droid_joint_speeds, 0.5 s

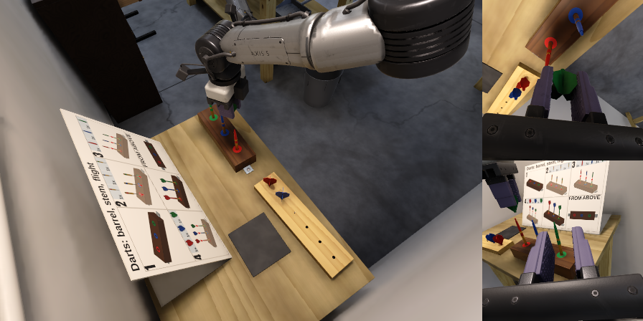R joints 28 37 -85 109 -82 -48 -64, 425 -45 155, 83 54 15, 55 -84 0, 24. L joints 90 35 -114 100 85 -67 11, 510 164 186, 0 0 -100, -82 -57 0, 25. Torso joints 609. Camera 686 592 702, -21 -47 -86, -86 50 -6

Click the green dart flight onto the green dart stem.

[0.01, -0.01, -0.02, -0.01, -0.01, -0.01, 0.01, 0.74, -0.12, -0.47, 0.12, -0.29, 0.00, -0.07, 0.55, 0.77, 0.004]
